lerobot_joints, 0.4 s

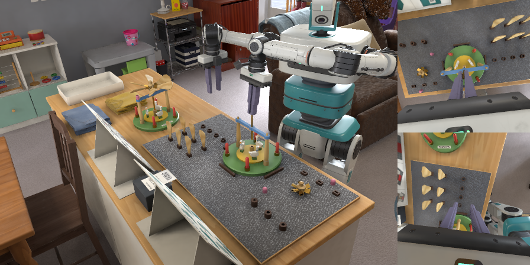R joints 134 85 -111 126 -74 105 -33, 317 -370 249, 2 0 -100, -96 26 -2, 38. L joints 107 -5 -88 84 -80 90 74, 397 -112 246, 12 -3 -99, -26 -97 0, 6. Torso joints 389. Base. Camera 1406 550 889, -62 -59 -52, -66 75 -7
{"right_j1.pos": 133.5, "right_j2.pos": 85.3, "right_j3.pos": -110.8, "right_j4.pos": 125.8, "right_j5.pos": -74.4, "right_j6.pos": 105.3, "right_j7.pos": -32.8, "right_grip.pos": 30, "left_j1.pos": 107.4, "left_j2.pos": -4.9, "left_j3.pos": -88.1, "left_j4.pos": 83.7, "left_j5.pos": -79.6, "left_j6.pos": 90.5, "left_j7.pos": 73.8, "left_grip.pos": 5, "t1.pos": 388.8, "forward.pos": 0.0, "left.pos": 0.0, "turn_left.pos": 0.0}

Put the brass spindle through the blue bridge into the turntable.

{"right_j1.pos": 133.5, "right_j2.pos": 85.3, "right_j3.pos": -110.8, "right_j4.pos": 125.8, "right_j5.pos": -74.4, "right_j6.pos": 105.3, "right_j7.pos": -32.8, "right_grip.pos": 30, "left_j1.pos": 103.3, "left_j2.pos": -4.7, "left_j3.pos": -92.1, "left_j4.pos": 86.3, "left_j5.pos": -83.4, "left_j6.pos": 86.1, "left_j7.pos": 75.6, "left_grip.pos": 0, "t1.pos": 388.8, "forward.pos": 0.0, "left.pos": 0.0, "turn_left.pos": 0.0}
